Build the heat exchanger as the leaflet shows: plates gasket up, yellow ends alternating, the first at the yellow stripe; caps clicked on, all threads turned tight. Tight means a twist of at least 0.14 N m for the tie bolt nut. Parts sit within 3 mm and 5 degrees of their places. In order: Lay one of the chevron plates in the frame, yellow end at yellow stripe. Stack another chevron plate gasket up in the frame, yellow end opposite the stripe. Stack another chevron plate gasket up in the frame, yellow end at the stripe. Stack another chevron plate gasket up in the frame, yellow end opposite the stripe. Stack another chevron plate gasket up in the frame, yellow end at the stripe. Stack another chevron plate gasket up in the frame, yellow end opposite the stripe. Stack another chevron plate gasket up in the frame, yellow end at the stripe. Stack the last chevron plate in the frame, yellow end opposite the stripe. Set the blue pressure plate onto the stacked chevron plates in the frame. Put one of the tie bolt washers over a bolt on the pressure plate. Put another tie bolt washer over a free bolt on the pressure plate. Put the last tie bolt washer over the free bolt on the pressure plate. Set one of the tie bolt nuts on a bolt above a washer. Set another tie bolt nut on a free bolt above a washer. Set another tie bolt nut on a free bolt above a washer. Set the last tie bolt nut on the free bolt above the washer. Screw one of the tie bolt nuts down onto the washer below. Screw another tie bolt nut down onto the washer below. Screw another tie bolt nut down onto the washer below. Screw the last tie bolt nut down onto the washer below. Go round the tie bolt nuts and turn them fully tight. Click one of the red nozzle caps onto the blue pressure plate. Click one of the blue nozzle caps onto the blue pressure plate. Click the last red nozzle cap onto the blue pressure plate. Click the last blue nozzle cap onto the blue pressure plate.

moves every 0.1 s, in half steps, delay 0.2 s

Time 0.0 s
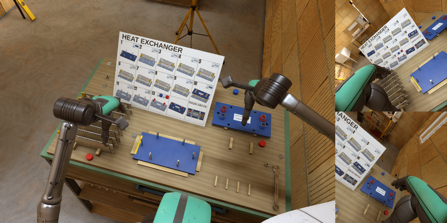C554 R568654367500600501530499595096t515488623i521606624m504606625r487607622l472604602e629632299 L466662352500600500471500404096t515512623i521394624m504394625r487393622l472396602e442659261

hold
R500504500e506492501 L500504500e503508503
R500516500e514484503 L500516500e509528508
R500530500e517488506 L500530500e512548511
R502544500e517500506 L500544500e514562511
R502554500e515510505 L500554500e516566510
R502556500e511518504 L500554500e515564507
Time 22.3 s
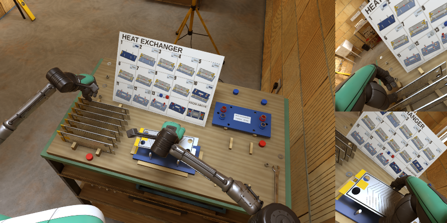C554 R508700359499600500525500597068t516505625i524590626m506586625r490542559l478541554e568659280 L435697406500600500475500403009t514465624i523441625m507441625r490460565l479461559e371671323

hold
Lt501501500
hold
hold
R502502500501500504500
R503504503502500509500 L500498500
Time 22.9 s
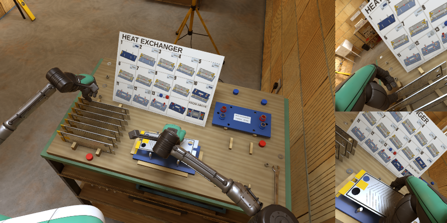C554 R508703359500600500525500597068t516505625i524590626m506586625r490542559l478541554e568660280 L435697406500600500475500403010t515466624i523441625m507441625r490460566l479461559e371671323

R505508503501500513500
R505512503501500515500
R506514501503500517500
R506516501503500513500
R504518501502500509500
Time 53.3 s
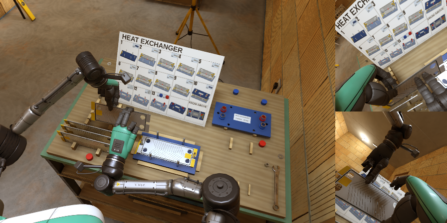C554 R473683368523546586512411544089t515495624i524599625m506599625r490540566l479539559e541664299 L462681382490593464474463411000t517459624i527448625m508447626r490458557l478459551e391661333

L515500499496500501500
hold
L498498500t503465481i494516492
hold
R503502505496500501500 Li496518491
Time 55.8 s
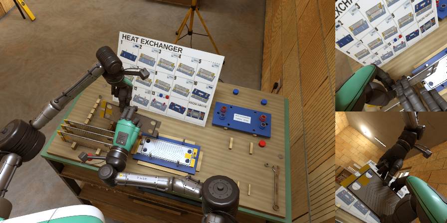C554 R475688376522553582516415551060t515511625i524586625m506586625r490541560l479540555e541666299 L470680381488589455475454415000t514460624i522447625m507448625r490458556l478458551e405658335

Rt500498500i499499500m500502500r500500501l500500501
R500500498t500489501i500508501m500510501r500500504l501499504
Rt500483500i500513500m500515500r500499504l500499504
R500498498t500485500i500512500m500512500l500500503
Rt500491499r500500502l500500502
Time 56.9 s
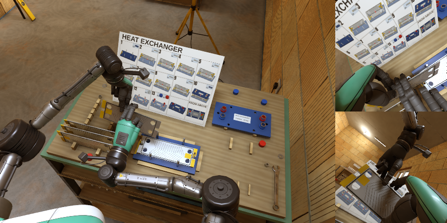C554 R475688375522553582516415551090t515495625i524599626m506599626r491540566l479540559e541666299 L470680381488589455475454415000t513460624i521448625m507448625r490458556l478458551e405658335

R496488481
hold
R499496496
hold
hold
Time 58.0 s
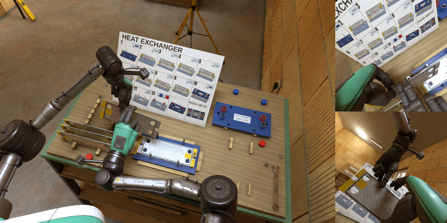C554 R474687373521546586522412542089t515495625i524599626m506599626r491540566l479539559e538668299 L470680381488589455475454415000t513460624i521448625m507448625r490458556l478458551e405658335

R503510515t500504500i500496500m500495500
R502504511
Rt500503500i500497500m500495500
Rt500503500i500497500m500495500
Rt500503500i500497500m500495500
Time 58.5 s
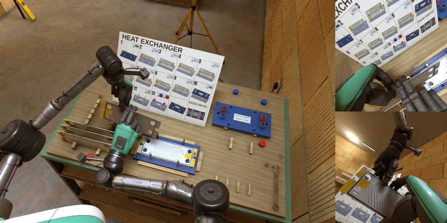C554 R474689377521540589525410535081t515499625i524595626m506594625r491540566l479539559e536673298 L470680381488589455475454415000t513460624i521448625m507448625r490458556l478458551e405658335

Rt500503500i500497500m500495500
Rt500503500i500497500m500495500
Rt500503500i500497500m500495500
Rt500503500i500497500m500499500
Rt500498500i500497500m500501500
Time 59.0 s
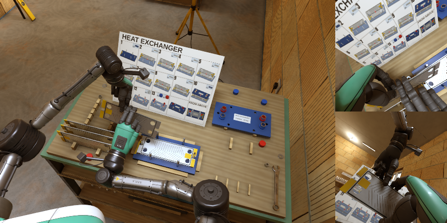C554 R474689377521541589525410535072t515503625i523591626m506588626r491540566l479539559e536673298 L470680381488589455475454415000t513460624i521448625m507448625r490458556l478458551e405658335

Rt500501500i500501500m500499500 Lt503463480i499515493
Rt500505500i500499500m500496499r499500497l500500498
Rl501500497 Li498512494
Ri500498500m500497500r500500497 Li496505498m498518490
Rt500504500i500497500m500497500r500500497l501501497
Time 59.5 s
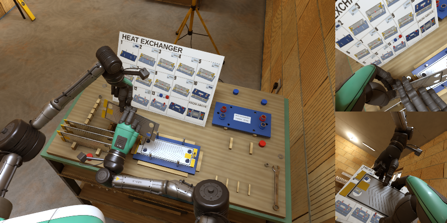C554 R474689377521541589525410535067t515506625i523590626m506585625r490540565l479539558e536673298 L470680381488589455475454415000t513459624i527450624m507446625r490458556l478458551e405658335

Ri500496500r500500497 Lt504465480i497509496m498519489
Rt500504500i500496500m500497500 Li497512495m499518490
Rt500504500i500496500m500497500r500501498l500501498
hold
Lt505465481i496510496m498519489
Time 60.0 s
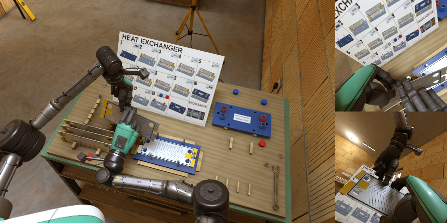C554 R474689377521541589525410535062t515508625i524588625m506582625r490540561l479540554e536673298 L470680381488589455475454415000t513458624i526448625m506446626r490458556l478458551e405658335

Rr500501499
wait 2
Lt502481492i498506498m499510495
L500498500t500499500i501500500m500501500
Lt500501500i500499500m500499500
L502496502t500501500i500498500m500498500
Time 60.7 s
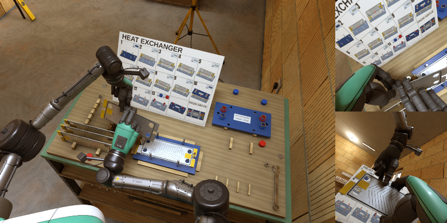C554 R474689377521541589525410535062t516508625i524588625m506581625r490541559l479541553e536673298 L470680381488589455475454415000t513459624i525447625m507446626r490458556l478458551e405658335

L501488506t500501499i500498499m500498499
L497478512t500501499i500497499m500498499
R504500499 L479468520t501506499i500495500m500495499r500500503l500501503
R509500496 L458466526t501505500i499496501m500497500r500501504e484472501
R521500490492500500500 L426482523507500497500t502503501r500503504l501502506
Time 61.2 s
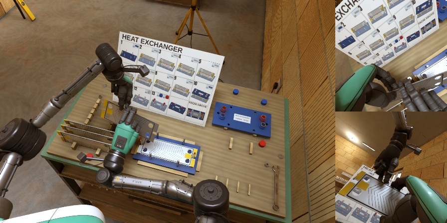C554 R474689377521541589525410535061t515508625i524588625m506581625r490541559l479541553e536673298 L470677383488588455475453415003t513462624i525444624m507442625r490458556l478458551e407655335

R536498483479498502500 L401504512515500497500r500501505
R550494476460496504500 L391536491526500495500l500500503
R560488468442494504500e585464467 L395552474537500491500r500500504l500500502
R565488463427490505500e586452461 L402566461545500491500l500500502
R570490462421490508500e577450457 L412570455547500492500r500500502
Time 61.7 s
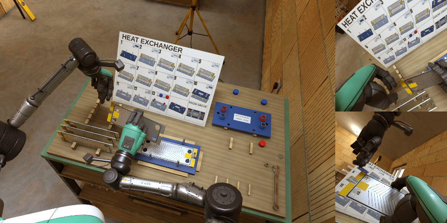C554 R483690373519559579526420554061t515508625i524588625m506580625r490541559l479541553e550669293 L448679386491594468474467409011t515466625i524441625m507440625r490459563l478460557e380662329

R575502467418492511500e567454455 L433564461538500494500
R581518474417494513500 L455554472526502495500r500500501
R577536484427496515500 L478534487513502497500
R564548489444498515500
R538552494465500509500
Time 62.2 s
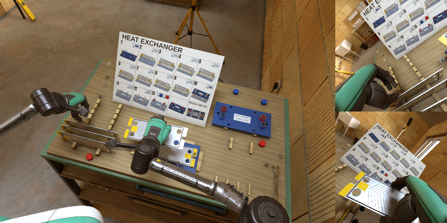C554 R500692363508595529525470592061t515508625i524588625m506580625r490541559l479541553e564660284 L430694379498600499473499404010t515466625i524441625m507440625r490460565l478461559e354668311

R517546496483500504500
R503528497
hold
hold
hold
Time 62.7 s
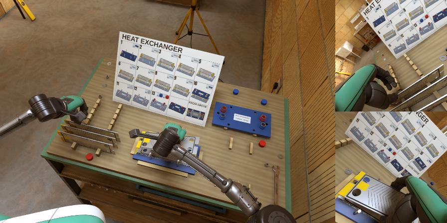C554 R509703360500600500525500597061t515508625i524588625m506580625r490541559l479541553e567662280 L429696379499600501473501404010t515466625i524441625m507440625r490460566l478461559e353668309

R502496500
R500494500502500500500t500508500i499495500m501498499r500501499
R500494500505502503500t500509500m501497499r499501498l500501499
R500496498509502508500t500510500i499493500m500495499l500501498
R502502498511502515500i500492500r500501498
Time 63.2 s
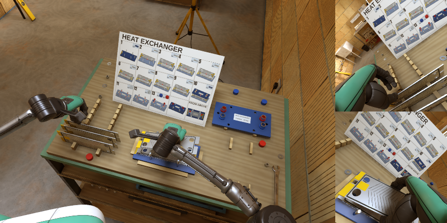C554 R509702360500600501525499597060t515509624i523588625m506580625r490542559l479541553e567661280 L429696379499600501473501404010t515466625i524441625m507440625r490460566l478461559e353668309

R502508498515502517500r500501498
R502512500515504515500
R500510500512502513500
R500504500507502508500
R500500500
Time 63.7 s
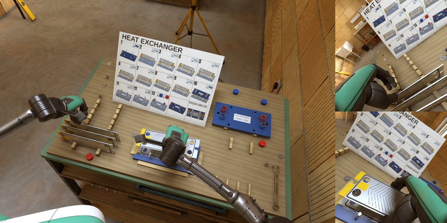C554 R509704361487598513528491595058t515509624i524587625m506579625r490543556l478542551e572665273 L430696379499600501473501404010t515466625i524441625m507440625r490460566l478461559e353668309

hold
hold
R500504498t502509499
R500508498
R500514500
R498520500
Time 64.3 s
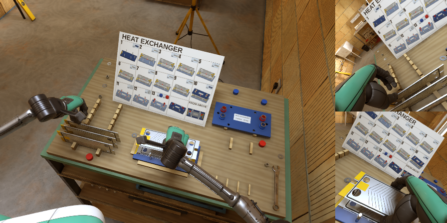C554 R509705361486598515529490595058t515510624i524587625m506579625r490543556l478542551e572666272 L429696379499600501473501404010t515466625i524441625m507440625r490460566l478461559e353668309

R498524500e500502500
R500522498t500506500i499495500m500498499
R500518500t500502500i500498500m500499500
R500514500t500499500i500501500m500501500
R500508500t500499500i500501500m500502500
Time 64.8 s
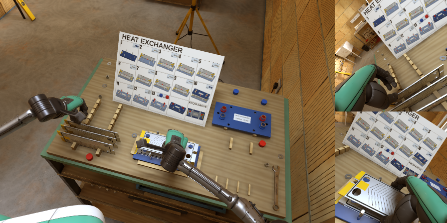C554 R508711361486598514529490595058t516510624i524587625m506578624r490543556l478542551e572667272 L429696379499600501473501404010t515466625i524441625m507440625r490460566l478461559e353668309

R500504498t500499500i500502500m500502500
Rt500498500i500502500m500502500 L498502498
Rt500494500i500505500m500508500r500499501l500499501 L498508498
Rt500487500i500511500m500517500r500500503l500500503 L500520498
Rt499484500i500508501m500519500r500498506l501498505 L500532498
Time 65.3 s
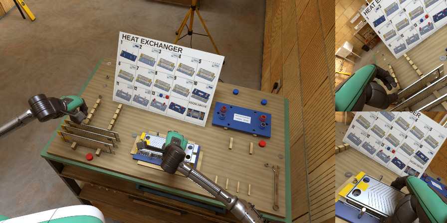C554 R508712361486598515529490595062t516508624i524590625m506581625r490543556l478542551e572668272 L429696379499600501473501404010t515466625i524441625m507440625r490460566l478461559e352668309

Rt499488500i500505500m500516500r500499503l500499503 L500536498498500498500
R500498500t500498500i500499500m500504500r500497504 L500532500t500496500i500503500m499503500
R500490500t500503501i500498500m500497501r500498503l501499503 L498522500t500494500i500505500m499505500
R500480500500500498500i499500500m500498500r500499505l501499504 L500510500t500494500i499505500m500506500
R498458502498494491500t500501500i500501500m500498500l501499503 Lt500494500i499506500m500505500
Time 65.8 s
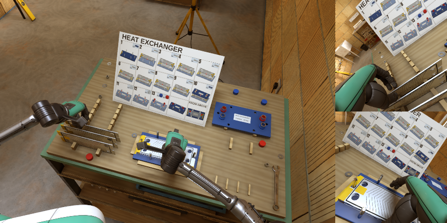C554 R508713361486598514529490595094t515492624i524599626m506603625r490541561l478540555e572668272 L430703379500600500473500404009t515465625i524441625m507440626r490460566l478461559e352669308

R494440501496482483500l500500502 Lt500499500i500501500m500505500
R485432501491462463500 Lt502485494i499507497m499506496r500500499l501500499
R477434501487444444500 L500498498t504471486i497513493m499512492r500500497l501500498
R471438502482432431500e461434559 L498490500t506462478i495518491m499516489l501500497
R467444499480424422500e453428559 L498474500t505464479r500500497
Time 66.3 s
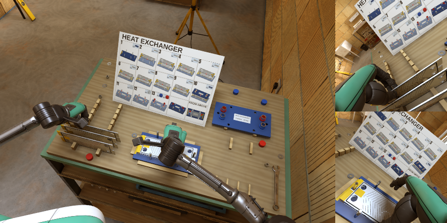C554 R508701360498599510514490598089t515495624i524599626m506599625r490540566l479539560e570662276 L430705379500600500473500404000t515461625i524446626m506446626r490460566l478461559e352670307

R468446495480420420500 L500446500t505465480r500500497l500500498
R471450494480420420500 L502422500l500500498e508476518
R471454494480420420500 L508404512498500500500r500500497l500500498
R466462495482418421500 L513404527494500501500
R457480499482416422500 L533424536491500502500t505464480r500500497l500499498
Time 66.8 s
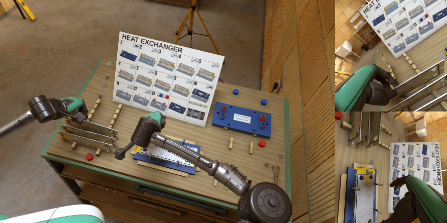C554 R501685360562577516447526581089t515495624i524599626m506599625r490540566l479539560e556642292 L430692379500600500473500404000t515459624i528448625m505446625r491460561l479460555e354666311

R450498506481416424500e443462527 L555450532489500502500
R445510509481414426500 L577474512491500502500
R441516508481414428500 L592486491493500503500i491517492r499499499l500499498
R441518508480412430500 L601494479494500501500
R442514512482414431500 L601496477494500501500
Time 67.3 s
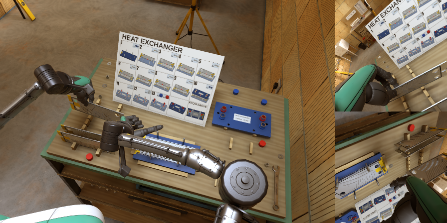C554 R490680363574536557440574531089t515495624i524599626m506599625r490540566l479539560e544634297 L440678385498600493473493404000t515459624i528448625m505446625r491460558l479459553e368664323

R448514513483420435500e464476507 L595498477496500501500t506464480i493518491r500499499
R457512511485430444500e469476504 L582496481496500501500
R474506507489456465500 L556496485e544492515
L533500491498500500500i494519490r500498499
R498496500 L515496497
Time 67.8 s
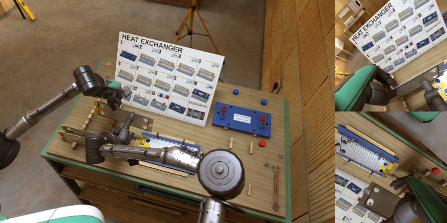C554 R474684367527514595494599487089t515495624i524599626m506599625r490540566l479539560e533628301 L466677378496599488473487405000t514458624i525447625m504446625r490459556l478459551e390663332

hold
hold
hold
R500500508502502502500
R503502517501504506500
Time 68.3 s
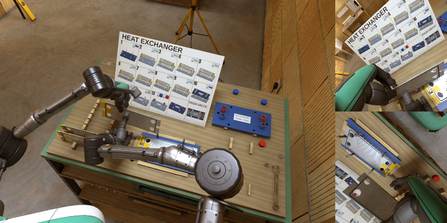C554 R473684367525515596496599485089t515495624i524599626m506599625r490540566l479539560e533628300 L469677378497599487473487405000t514459624i525447625m504446625r490457556l478459551e391663332

R502504527502506509500
R505504534502506509500t500504500i500498500m500497500
R505504532t500506500i500495500m500495500
R505504524t500506500m500495500
R501502513500500502500t500506500i500496500m500495500
